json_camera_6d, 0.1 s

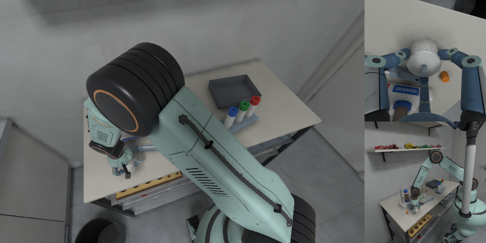R -245 190 724, -2 53 85, -100 1 -3, 54, tips 0 -37 147, 29 16 145, -32 16 146. Base. Head -19 55. Camera 747, 0 -57 -82
{"arm": {"position": [-0.245, 0.190, 0.724], "rotation": [0.027, 0.850, -0.526, -0.999, 0.010, -0.034], "gripper": 0.054, "thumb": [0.000, -0.037, 0.147], "index": [0.029, 0.016, 0.145], "middle": [-0.032, 0.016, 0.146]}, "base": [0.000, 0.000, 0.000], "head": [-0.333, 0.961]}

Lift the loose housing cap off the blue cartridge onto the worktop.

{"arm": {"position": [-0.246, 0.192, 0.726], "rotation": [0.027, 0.851, -0.524, -0.999, 0.013, -0.031], "gripper": 0.041, "thumb": [0.000, -0.035, 0.146], "index": [0.027, 0.015, 0.144], "middle": [-0.030, 0.014, 0.145]}, "base": [0.000, 0.000, 0.000], "head": [-0.333, 0.960]}
